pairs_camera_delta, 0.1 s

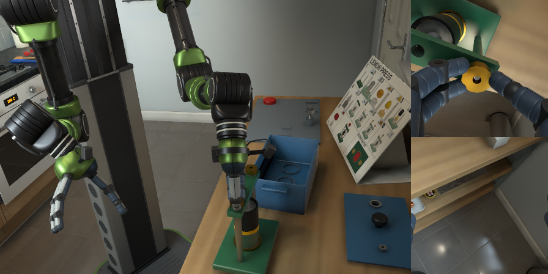R -239 164 792, 36 90 -25, -71 9 -70, 126, tips 0 -75 146, 12 74 147, -12 74 147. L 67 135 810, 10 88 46, -6 47 -88, 19, tips 0 18 143, 12 -18 145, -12 -19 145. Base. Camera 707, -9 -88 -47

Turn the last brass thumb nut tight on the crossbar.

R: position x=+0 y=+0 z=+0 index index_x=+0 index_y=+0 index_z=+0 middle middle_x=+0 middle_y=+0 middle_z=+0 | L: position x=-1 y=+0 z=+0 rotation rx=+1.6 ry=+14.0 rz=+7.5 grip=-15 thumb thumb_x=+0 thumb_y=-19 thumb_z=-8 index index_x=+0 index_y=+16 index_z=-6 middle middle_x=+0 middle_y=+17 middle_z=-6 | base forward=+0 left=+0 turn_left=+0.0
